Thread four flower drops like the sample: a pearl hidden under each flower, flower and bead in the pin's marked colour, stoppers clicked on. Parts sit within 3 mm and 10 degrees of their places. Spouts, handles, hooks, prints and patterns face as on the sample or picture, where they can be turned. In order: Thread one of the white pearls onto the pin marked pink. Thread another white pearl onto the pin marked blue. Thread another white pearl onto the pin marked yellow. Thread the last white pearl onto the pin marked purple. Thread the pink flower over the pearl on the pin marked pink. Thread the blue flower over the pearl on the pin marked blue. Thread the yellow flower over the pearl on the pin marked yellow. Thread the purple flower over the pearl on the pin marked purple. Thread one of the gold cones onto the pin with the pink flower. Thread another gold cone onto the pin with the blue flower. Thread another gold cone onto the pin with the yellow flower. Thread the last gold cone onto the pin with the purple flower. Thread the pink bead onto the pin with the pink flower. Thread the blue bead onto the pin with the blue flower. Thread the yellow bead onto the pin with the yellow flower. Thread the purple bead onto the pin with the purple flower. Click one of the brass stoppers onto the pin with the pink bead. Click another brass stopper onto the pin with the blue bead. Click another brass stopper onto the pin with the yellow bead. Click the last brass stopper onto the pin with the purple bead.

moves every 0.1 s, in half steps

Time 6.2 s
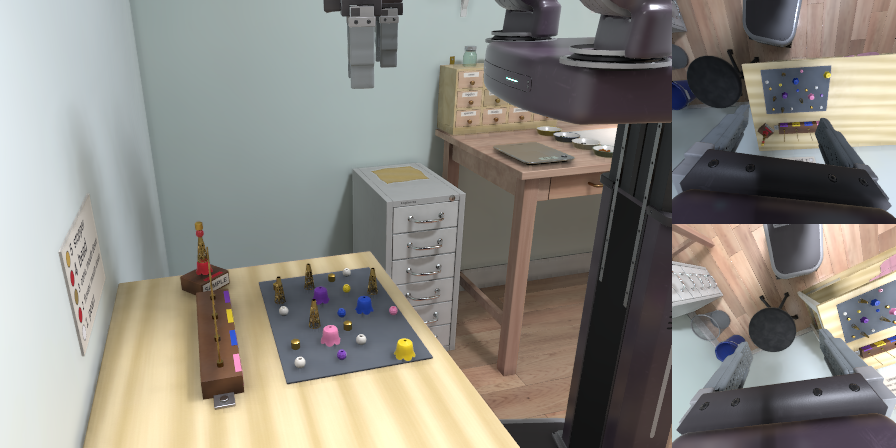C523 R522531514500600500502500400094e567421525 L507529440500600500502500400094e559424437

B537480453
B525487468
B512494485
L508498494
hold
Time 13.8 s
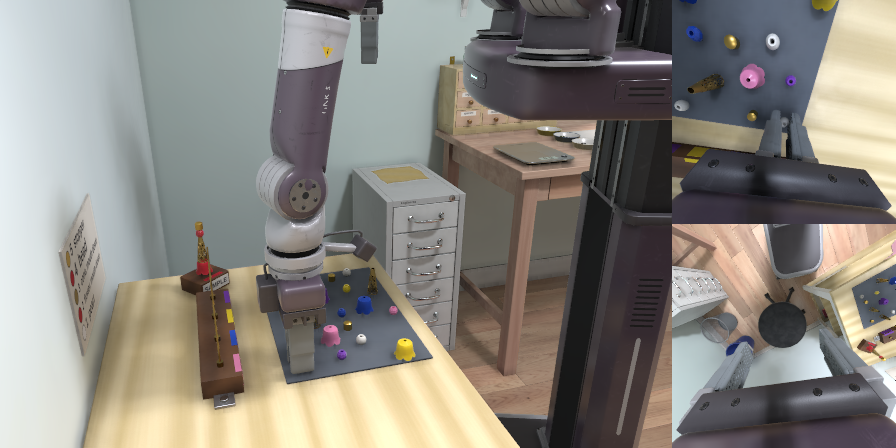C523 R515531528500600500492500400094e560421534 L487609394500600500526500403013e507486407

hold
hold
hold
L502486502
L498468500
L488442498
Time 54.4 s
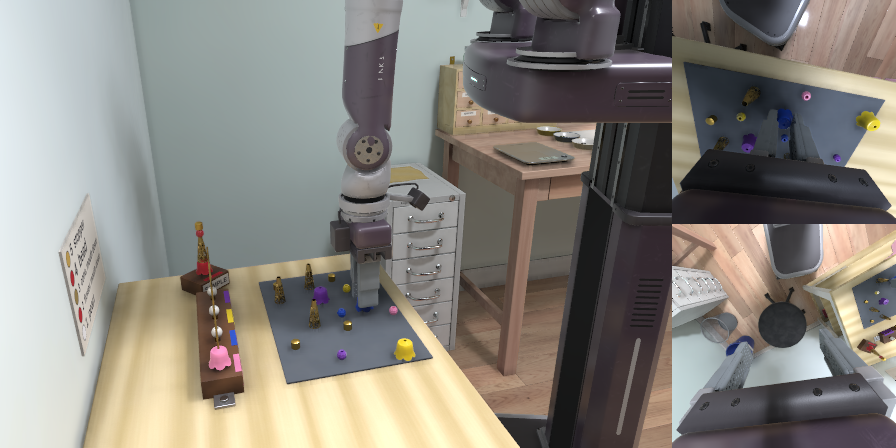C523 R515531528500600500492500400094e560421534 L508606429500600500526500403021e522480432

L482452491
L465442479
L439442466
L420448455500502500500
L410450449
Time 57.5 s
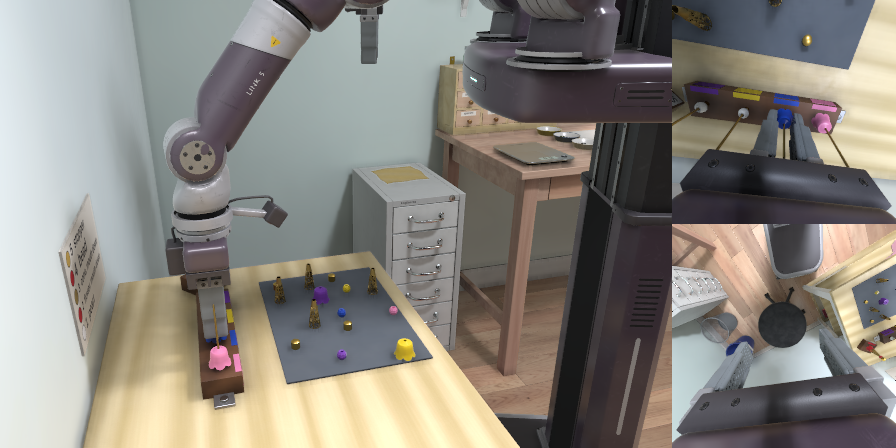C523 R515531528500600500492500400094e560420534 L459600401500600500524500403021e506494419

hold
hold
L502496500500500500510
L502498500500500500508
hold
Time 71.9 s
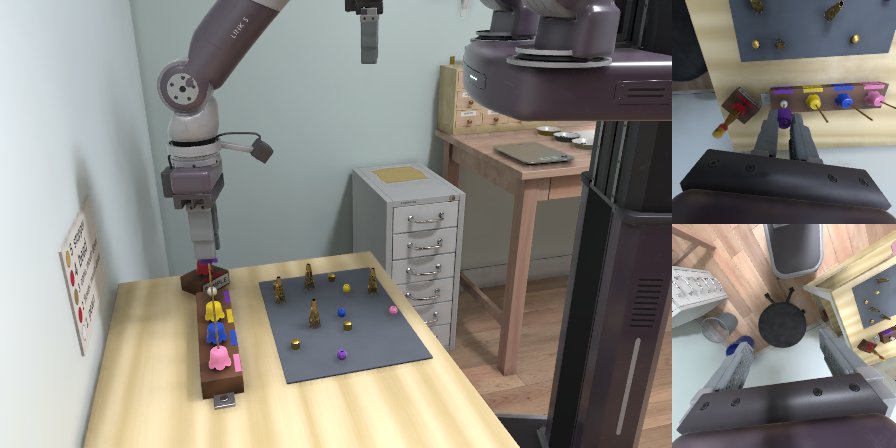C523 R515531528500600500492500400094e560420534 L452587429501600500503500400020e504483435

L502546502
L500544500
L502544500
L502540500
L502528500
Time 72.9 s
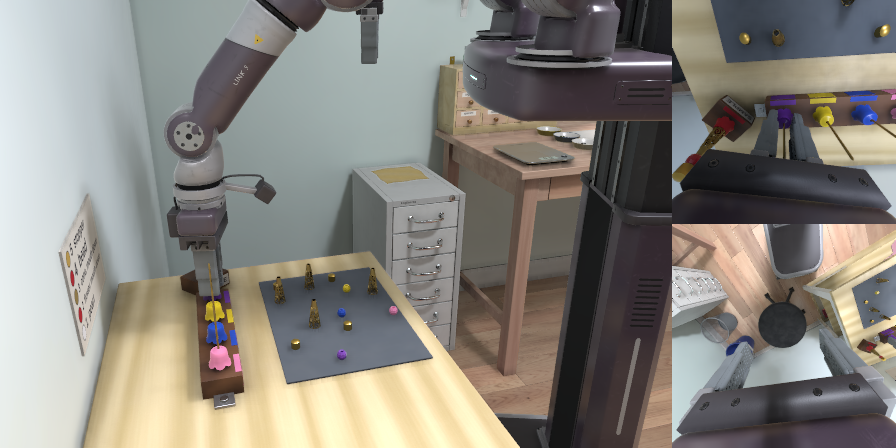C523 R515531528500600500492500400094e560420534 L452600428500600500503500400020e502495435

L502498502500500500510
L502498502500500500509
hold
hold
L504496500
L512492500
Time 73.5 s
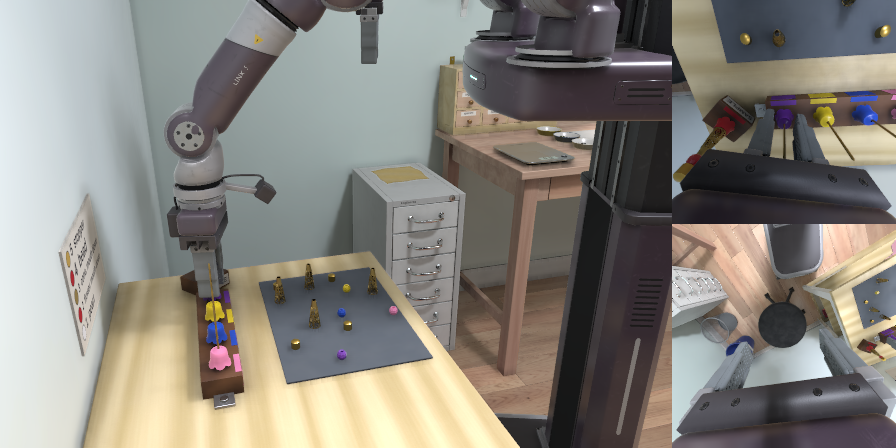C523 R515531528500600500492500400094e560420534 L452600429500600500503500400029e502495435

L526486499
Re500500500 L552476498500498500500e526458499
L574472491500494500493
L591482481500486500500
L601496468500478500500
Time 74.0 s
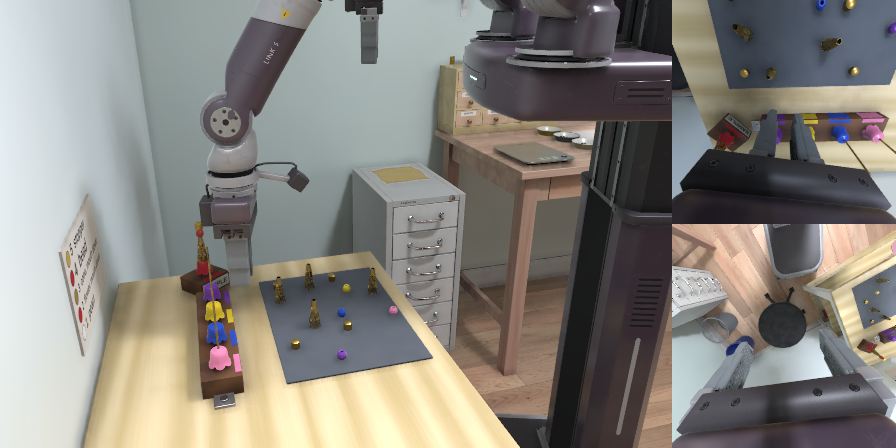C523 R515531528500600500492500400094e560420534 L466595427499600500507500400022e509484434

L599504464500474498500
L589504467500476498500
L573504473500480498500
L559502480500488498500
L542500486498494500500
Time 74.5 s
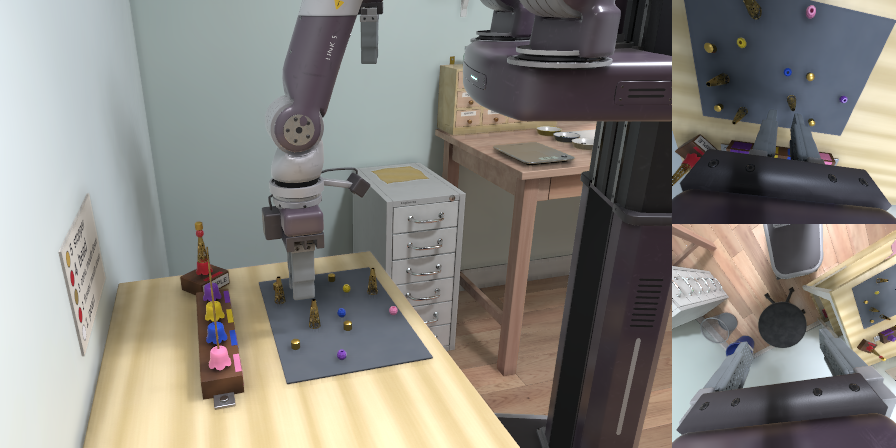C523 R515531528500600500492500400094e560420534 L487597419500600500525500403022e517477428

L526500493
hold
L504498500500500498500
hold
L502498500
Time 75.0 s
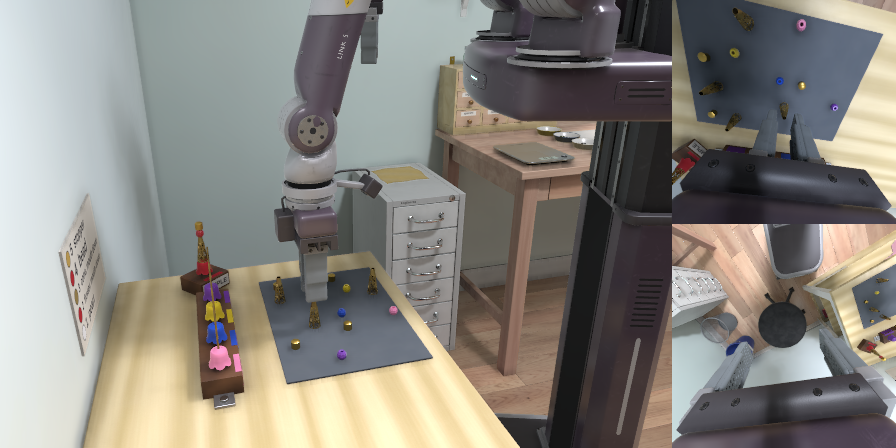C523 R515531528500600500492500400094e559420534 L490597418500600500526500403022e518477427

hold
hold
L502508500
L502522500
L502532500
L502534502
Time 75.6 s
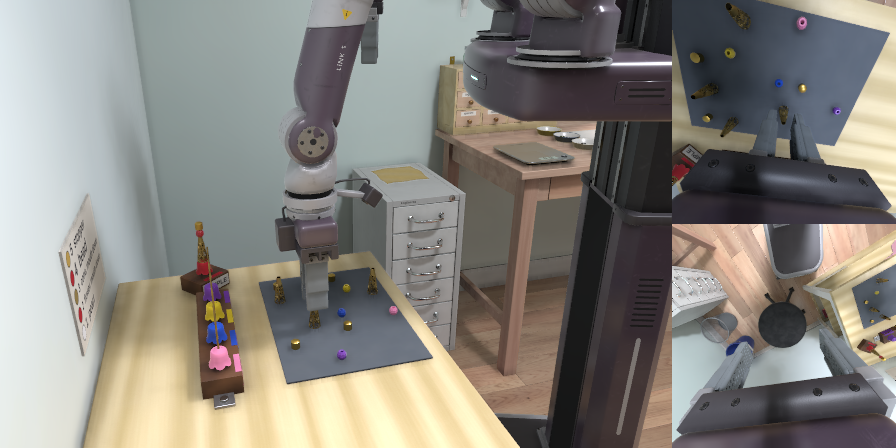C523 R515531528500600500492500400094e560420534 L490600418501600500526500403022e517480427

L500526502
L502516500
L502506500
hold
hold
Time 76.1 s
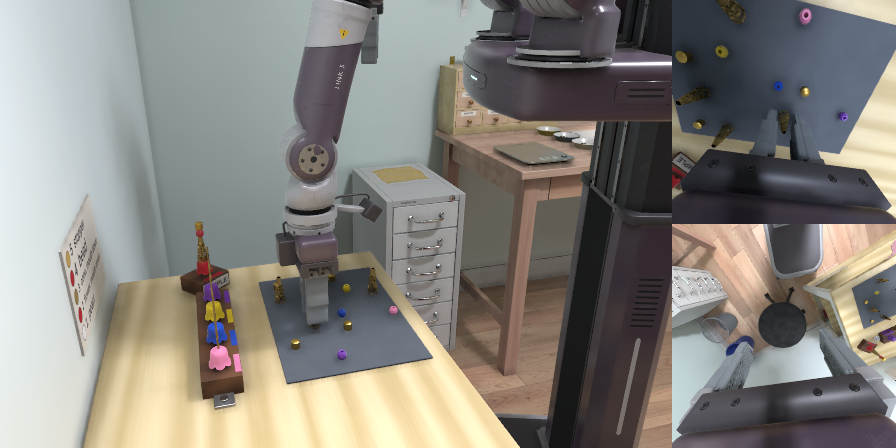C523 R515531528500600500492500400094e560420534 L490605418500600500526500403022e516484426

L502498502500500500488
hold
hold
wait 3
L500486500
L498470498
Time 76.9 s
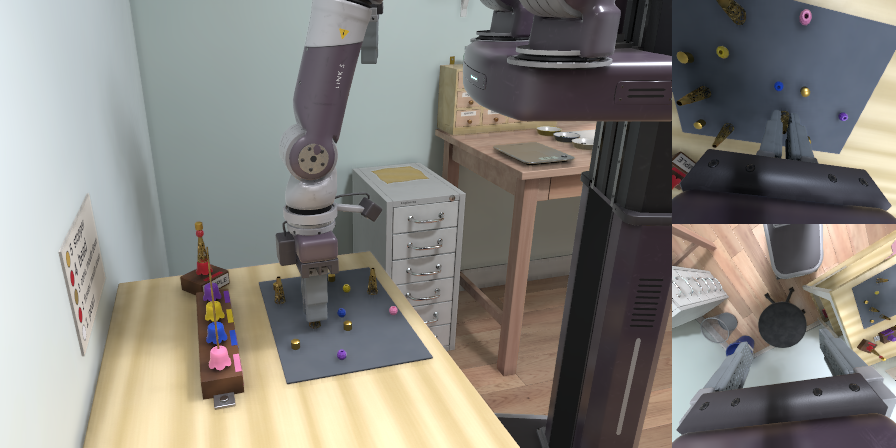C523 R515531528500600500492500400094e560420534 L490605418500600500526500403012e516483427

L489448486
L477434471
L458428453
L446430440
L440430432500500500500
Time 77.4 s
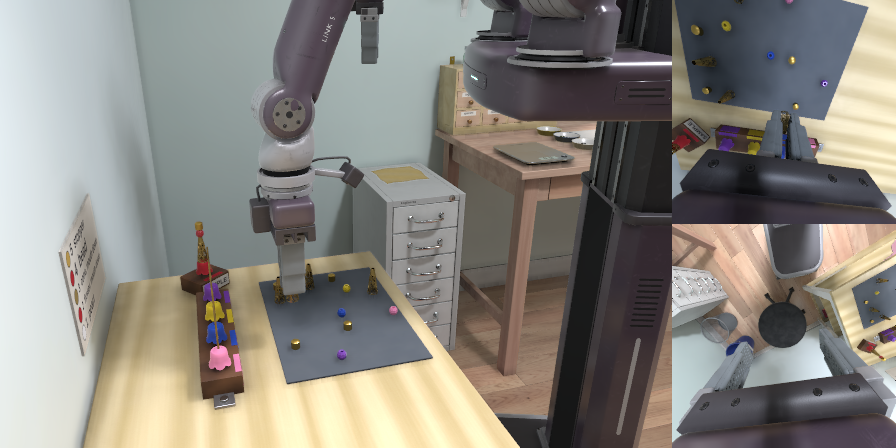C523 R515531528500600500492500400094e560420534 L482589409500600500526500403012e518473423

L440434432
L444444436
L448458440
L454478448
L462492457
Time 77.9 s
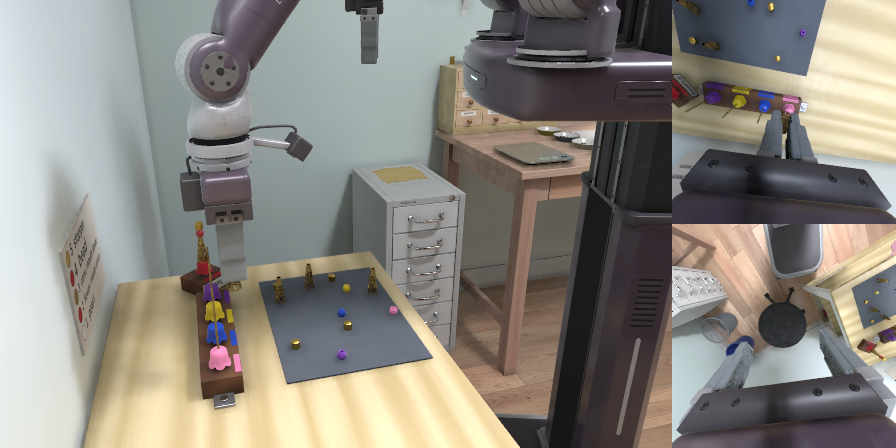C523 R515531528500600500492500400094e560420534 L469577394500600500526500403012e514473415

L475500471
L485500483
hold
L500496500
hold
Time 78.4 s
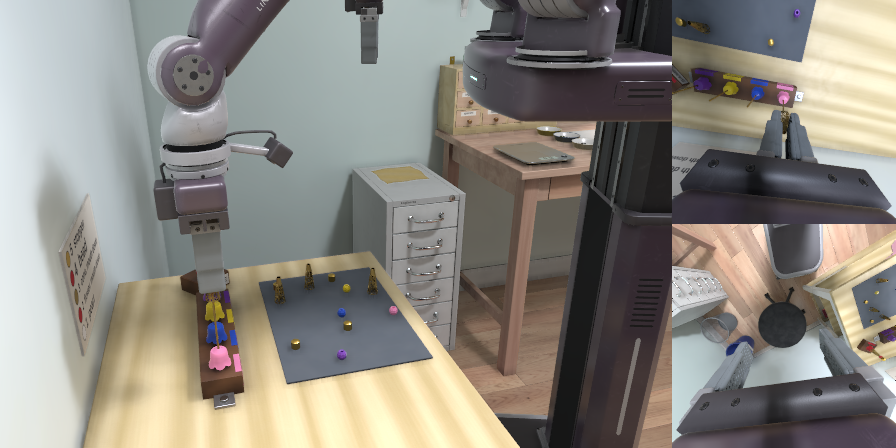C523 R515531528500600500492500400094e560420534 L464577388500600500526500403012e512477413

hold
L502506502
L502514502
L502526502
L500536502
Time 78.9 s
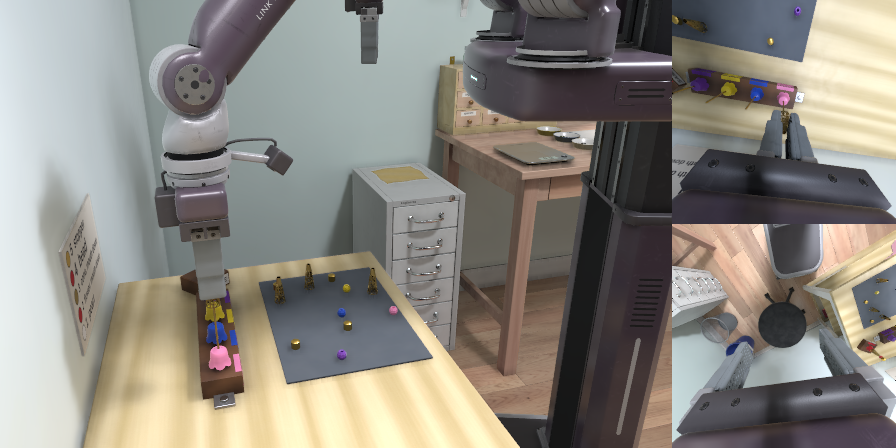C523 R515531528500600500492500400094e560420534 L463579388500600500526500403012e512479413

L502544502
L502546500
L502542500
Re498500498 L502538502e498540500
L502528502
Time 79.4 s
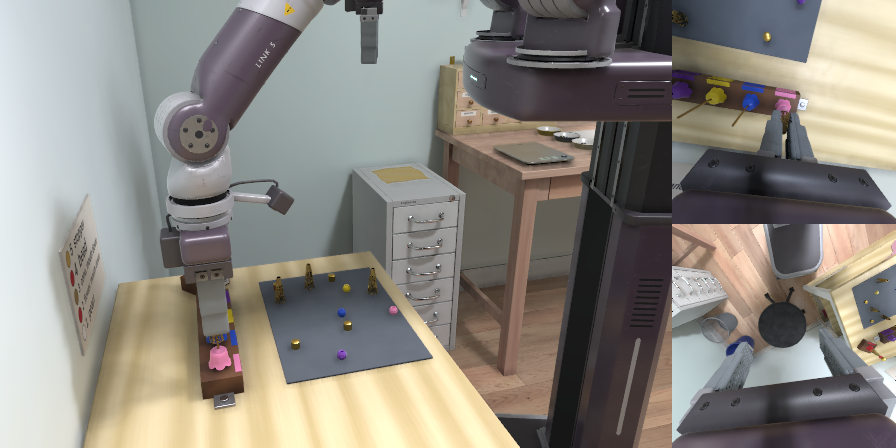C523 R515531528500600500492500400094e560420534 L463591388501600500526500403012e510489412

L502518502
hold
hold
hold
L502498502
L502498502500500500510
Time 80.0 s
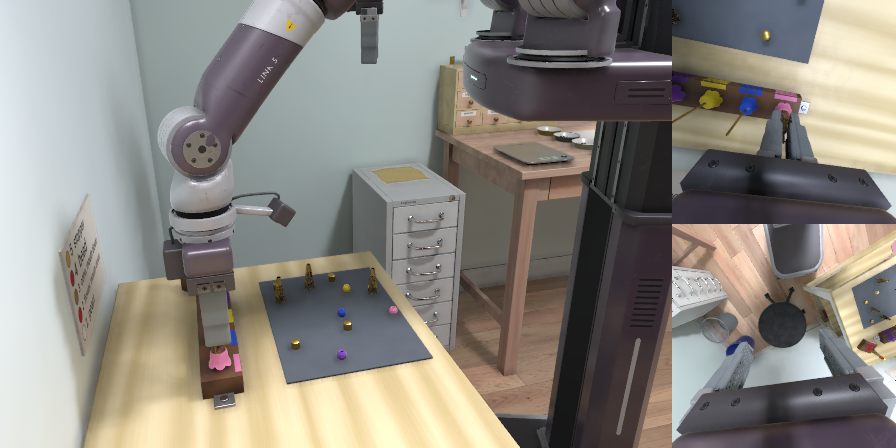C523 R515531528500600500492500400094e560420534 L463594388500600500526500403012e510491412

hold
hold
hold
hold
L512494504
L526492509
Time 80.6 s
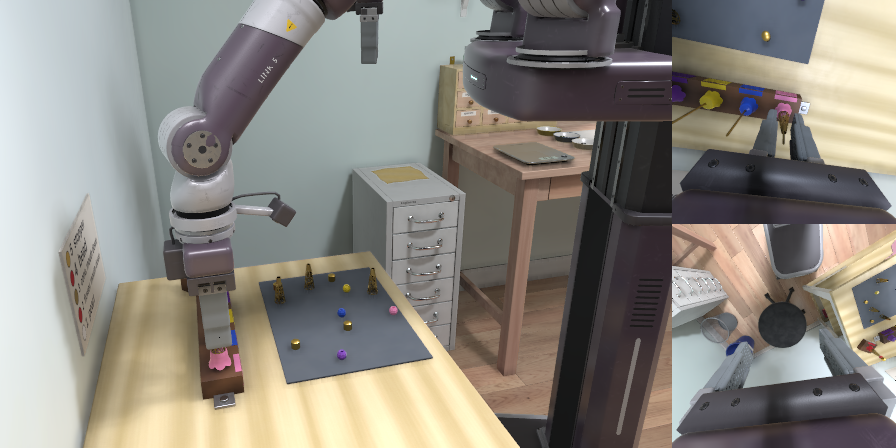C523 R515531528500600500492500400094e560420534 L464594388500600500526500403022e510490412

L549488522
L567488538
L574494559
L573502577
L571506585
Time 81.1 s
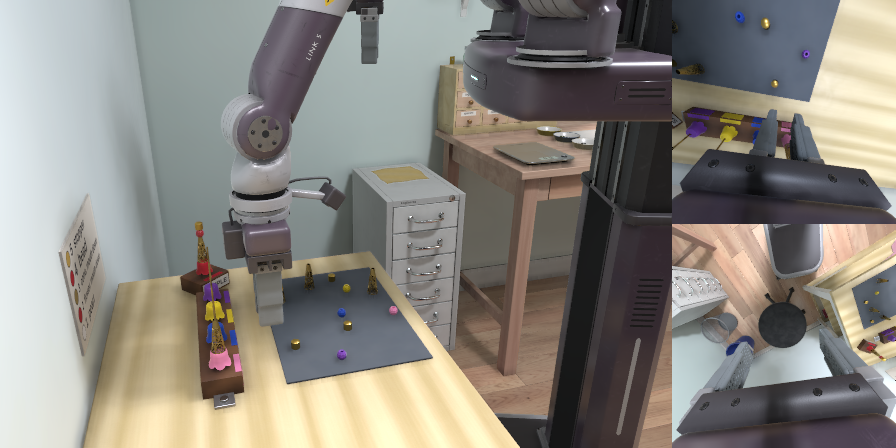C523 R515531528500600500492500400094e560420534 L479593399500600500526500403022e517480417

L569506590
L569506590
L571506589
L573506587
L571506585
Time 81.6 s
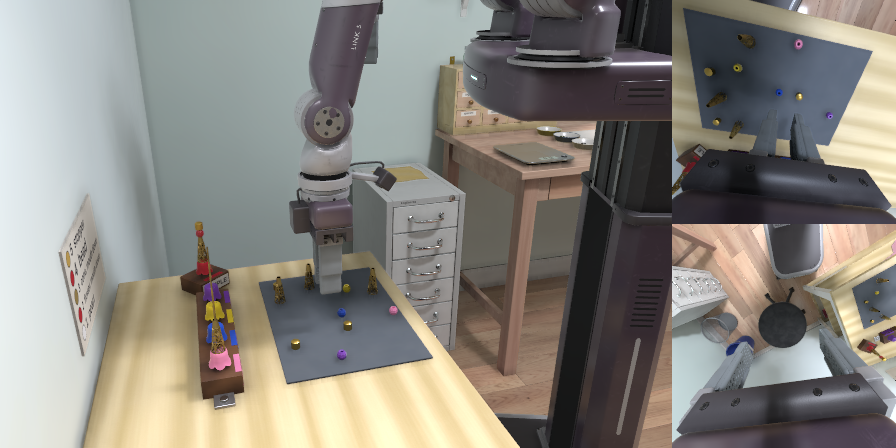C523 R515531528500600500492500400094e559420534 L496595422500600499526499403022e522473430

L565506580
L557506572
L546504558
L538502545
L525502531
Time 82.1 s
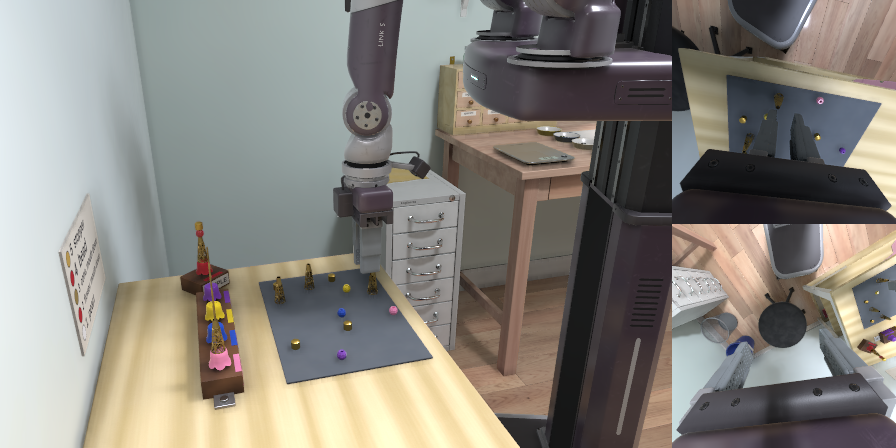C523 R515531528500600500492500400094e559420534 L509597439500600499526500403022e525471441

L517502519e509500514
L506500510e506500508
Le504498502
hold
hold
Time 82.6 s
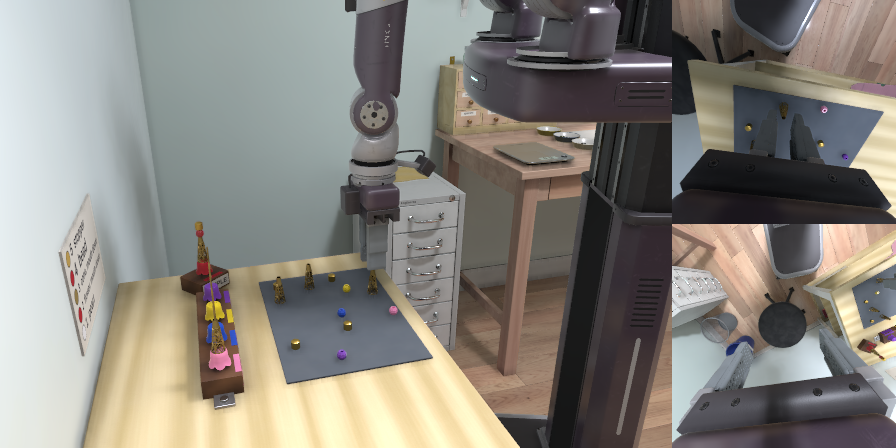C523 R515531528500600500492500400094e560420534 L511597442500600500526500403022e526472442

L502510500
L502522500
L502532500
L500534500
L502526500
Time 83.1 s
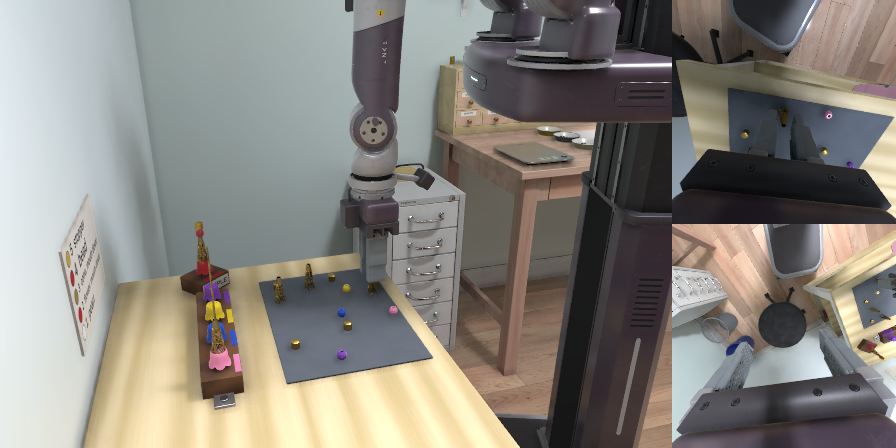C523 R515531528500600500492500400094e560420534 L511603442500600500526500403022e524477442

L502516500
hold
hold
hold
L502498502500500500488
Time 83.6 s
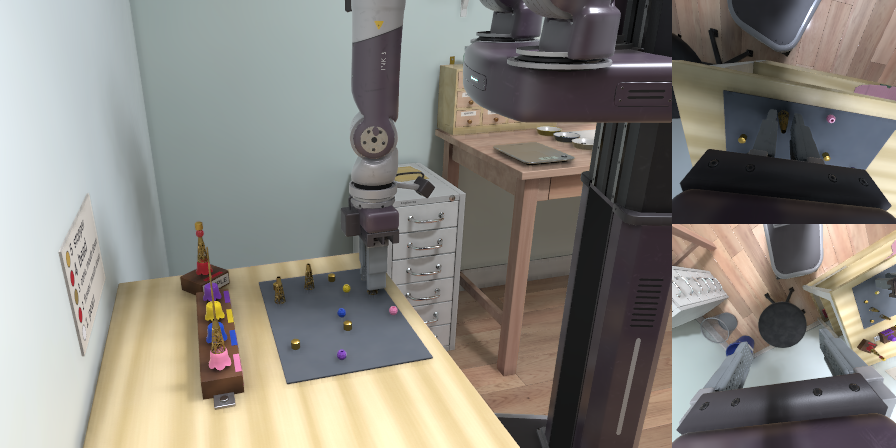C523 R515531528500600500492500400094e560420534 L511605442500600500526500403022e523479442

hold
hold
hold
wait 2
L500486498
L498472496
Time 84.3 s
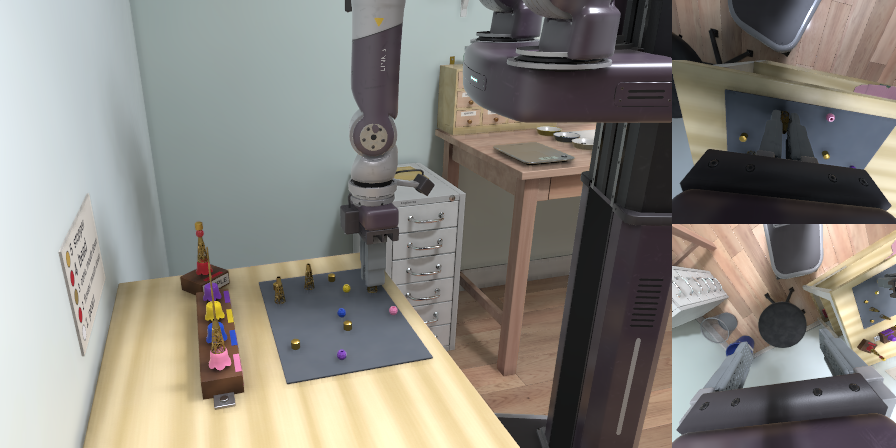C523 R515531528500600500492500400094e560420534 L511604442500600500526500403012e523479442

L486456489
L469448477
L447448460
L428454445
L418458437
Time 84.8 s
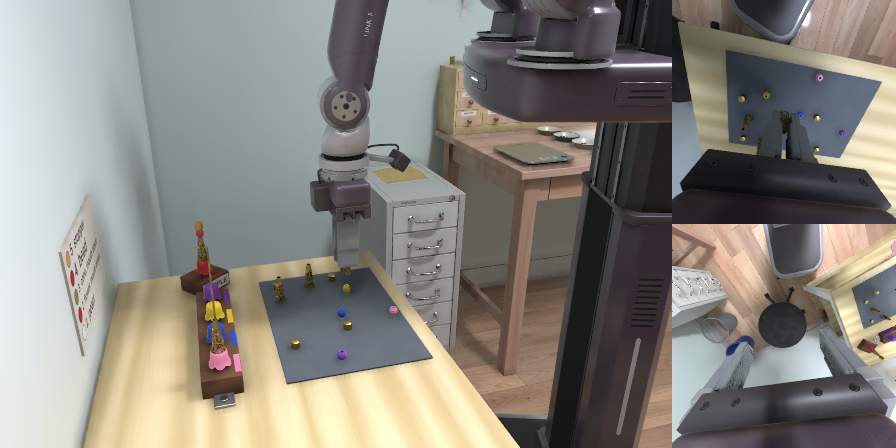C523 R515531528500600500492500400094e560420534 L499591432500600500526500403012e524470437

L416458435
L418458435
L418456435
L418458435
L418460437
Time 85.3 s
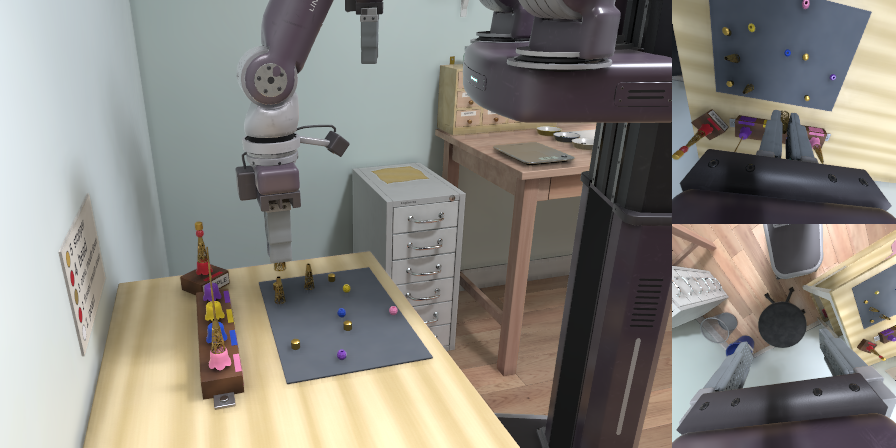C523 R515531528500600500492500400094e560420534 L477581415501600500526500403012e518468428

L422466441
L430472447
L444484456
L455494466
L471500477
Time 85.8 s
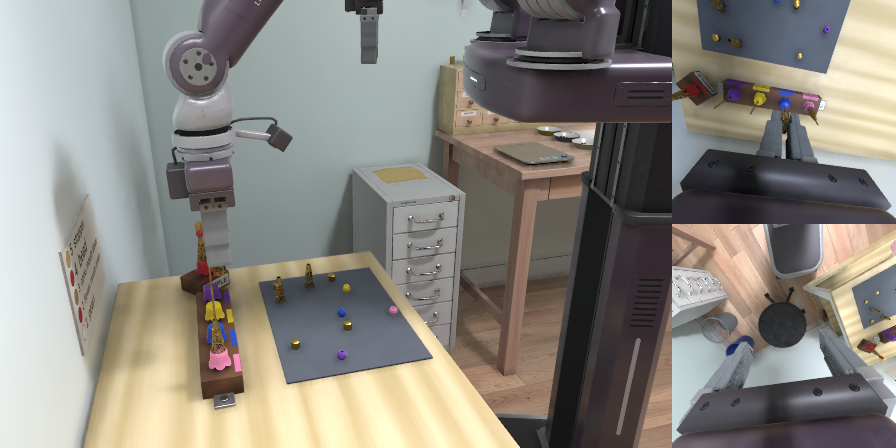C523 R515531528500600500492500400094e560420534 L462576403501600500526500403012e512474421

L482500487
hold
hold
hold
L502498502500500502500
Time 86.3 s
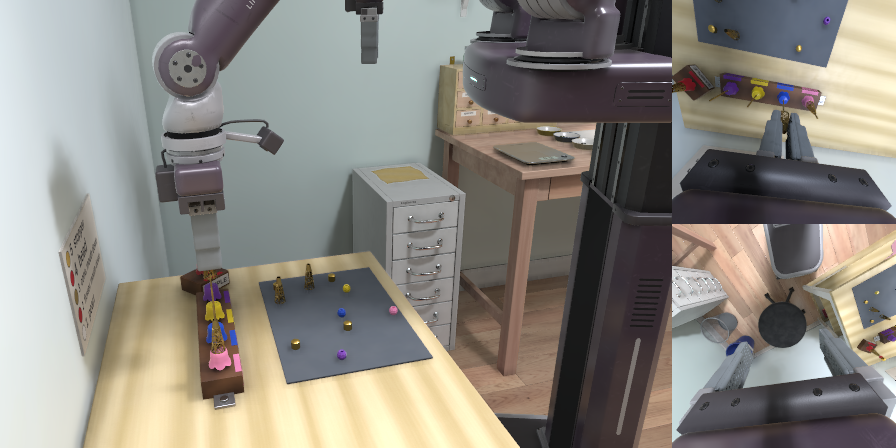C523 R515531528500600500492500400094e560420534 L460577401500600500526500403012e510476420

hold
L502504502
L502512502
L502526502
L502538502
